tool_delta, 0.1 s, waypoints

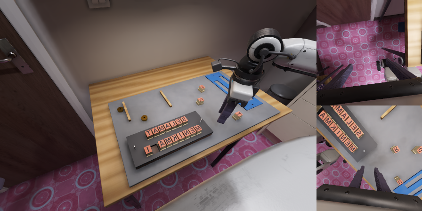R 244 379 302, 0 100 0, 42 0 91, 38. L -418 321 34, 0 100 0, 90 0 43, 128. Base. Head -25 47. Camera 461, 0 73 68, 100 0 0

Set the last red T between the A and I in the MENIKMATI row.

R443559500500500561500 L500501500500500501500 B500500500 E501500
